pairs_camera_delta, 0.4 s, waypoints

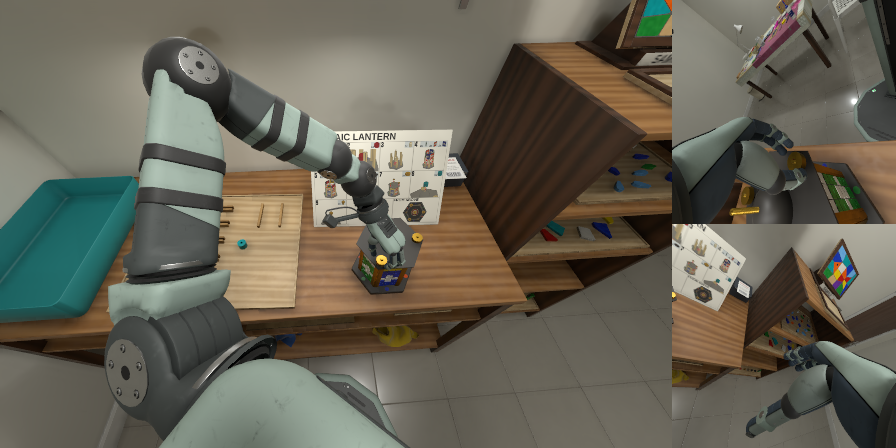R 403 93 257, 1 60 80, 55 -67 50, 81, tips 13 -10 103, 18 89 104, 3 90 105, -11 90 102. L 106 79 579, 1 60 80, -73 -55 42, 30, tips 13 -18 104, 20 -59 105, 5 -60 105, -8 -35 49. Base. Head 33 53. Camera 683, 0 -60 -80

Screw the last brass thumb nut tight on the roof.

R: position x=+0 y=+0 z=+0 rotation rx=-0.1 ry=+0.1 rz=+0.0 | L: position x=+1 y=+3 z=+5 rotation rx=+0.1 ry=-17.0 rz=-22.7 grip=+4 thumb thumb_x=-1 thumb_y=+2 thumb_z=+0 index index_x=+0 index_y=-3 index_z=+0 middle middle_x=+1 middle_y=-2 middle_z=+0 ring ring_x=+0 ring_y=+1 ring_z=+6 | base forward=+0 left=+0 turn_left=+0.0
